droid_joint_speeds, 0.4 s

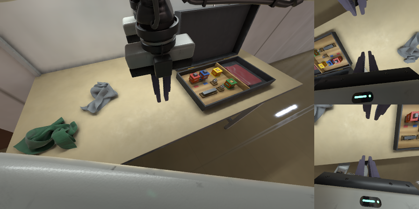R joints 115 9 -90 100 -69 94 -105, 358 12 1010, 6 -8 -100, 28 -96 9, 13. L joints 114 21 -99 84 111 -87 -102, 495 56 1015, 6 -8 -100, -28 96 -9, 14. Torso joints 309. Base. Head 6 54. Camera 142 7 1268, 58 6 -81, 10 -100 0

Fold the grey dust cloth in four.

[0.00, 0.01, 0.00, 0.01, 0.00, 0.00, 0.00, 0.90, 0.00, -0.01, 0.00, 0.00, 0.00, 0.00, 0.00, 0.89, 0.000, 0.026, 0.003, 0.557, 0.00, 0.00]
